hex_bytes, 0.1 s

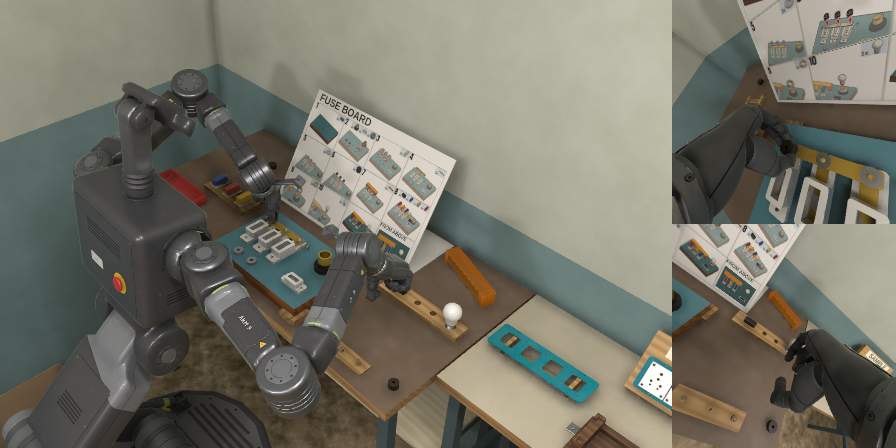R 117 1100 1157, 0 100 0, 74 0 67, 15, tips 18 25 107, 17 68 108, 6 43 74, -10 40 66, -21 39 60. L -160 1194 1564, 1 100 0, -6 0 -100, 17, tips 15 -29 125, 23 -62 125, 6 -61 125, -10 -43 56, -22 -42 51. Base. Camera 1272, 1 62 79, 100 -1 0

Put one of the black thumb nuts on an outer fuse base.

800800800800800800D648008008008008008008008008008008008008008008008057FE7FB8057FF9C9F98800800800800800800800800800800800800800800800800800800
